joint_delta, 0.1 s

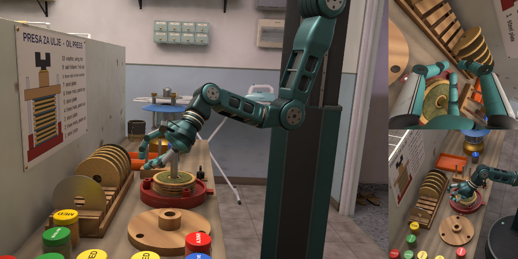R joints 57 9 100 21 -72 72, 350 -428 104, 9 -74 -67, -83 -43 36, 21, tips 0 -19 153, 17 10 152, -16 9 152. Torso joints 739. Base. Camera 1172 -85 374, -95 -25 -20, -26 96 4

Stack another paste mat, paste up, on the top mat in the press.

R549550427583553499501i500500501m500500500 B500500500
